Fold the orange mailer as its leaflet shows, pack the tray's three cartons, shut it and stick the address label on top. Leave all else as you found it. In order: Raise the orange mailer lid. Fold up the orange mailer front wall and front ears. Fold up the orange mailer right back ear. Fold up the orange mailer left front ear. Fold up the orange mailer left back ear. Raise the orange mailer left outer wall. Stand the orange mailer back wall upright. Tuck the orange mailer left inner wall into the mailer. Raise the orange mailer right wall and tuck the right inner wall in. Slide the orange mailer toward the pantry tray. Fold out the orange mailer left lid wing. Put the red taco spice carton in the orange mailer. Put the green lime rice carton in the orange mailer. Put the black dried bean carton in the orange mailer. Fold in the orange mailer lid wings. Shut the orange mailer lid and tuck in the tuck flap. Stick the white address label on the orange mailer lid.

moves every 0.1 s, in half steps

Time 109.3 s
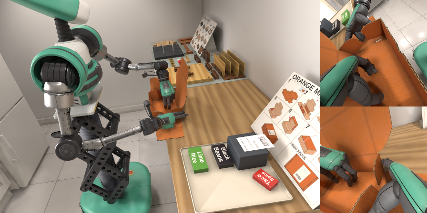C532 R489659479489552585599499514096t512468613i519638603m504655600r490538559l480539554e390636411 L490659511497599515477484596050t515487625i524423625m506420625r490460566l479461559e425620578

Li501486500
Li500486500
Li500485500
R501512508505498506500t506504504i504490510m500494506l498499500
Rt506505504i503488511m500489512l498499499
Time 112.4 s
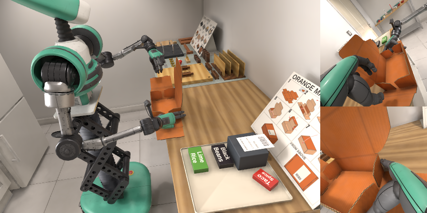C532 R489660479489553584599499514096t514470614i523636605m504643613r491538560l481538554e391636411 L482622551517593467462537585053t515487624i524420625m506419625r490460566l479461559e393614600

L489536583474484488500
L487554585474486488500
L489568583474488488500
L490574575477490488500
L493580547481492489500
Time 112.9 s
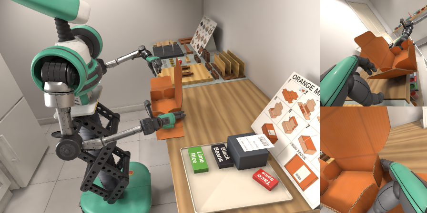C532 R489660479489553584599499514096t514470614i523636605m504643614r491538560l481538554e391636411 L479634569530582451458557570053t515487624i524420625m506419625r490460566l479461559e379622592

L495580514484494491500
L500566480489496495500
L504546458
L507516446497504498500
L508492442497508498500
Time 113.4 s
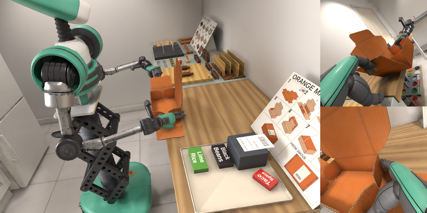C532 R489660479489553584599499514096t514470614i523636605m504643613r491538560l481538554e391636411 L478647563535575444461566564052t515487624i524420625m506419625r490460566l479461559e376628583

L509478437494508498500
L509474437496510499500
L514474443500516500500
L519474454506520502500
L523476465511520505500
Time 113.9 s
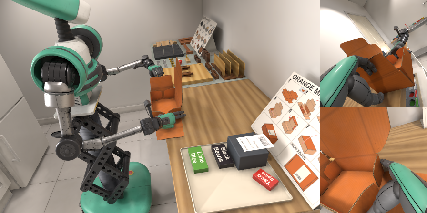C532 R489660479489553584599499514096t514470614i523636605m504643613r491538560l481538554e391636411 L481640548528576441469565569052t515487624i524420625m506419625r490460566l479461559e381629582

L523480472512520507500
L521482475512520507500
L519484477511518505500
L520490470508518503500
L518498461505520504500
